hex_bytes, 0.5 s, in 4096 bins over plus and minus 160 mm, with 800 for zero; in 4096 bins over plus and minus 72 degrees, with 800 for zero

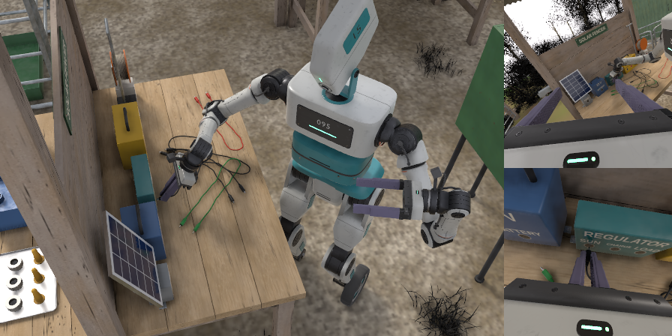R -321 1536 1216, -57 81 -14, -25 -1 97, 12. L 293 1169 927, -97 11 20, 22 32 92, 128. Base. Camera 1592, 0 75 66, 100 0 0

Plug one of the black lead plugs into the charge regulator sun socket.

86C80484380080E7FEFFF800800800800800800000800800800
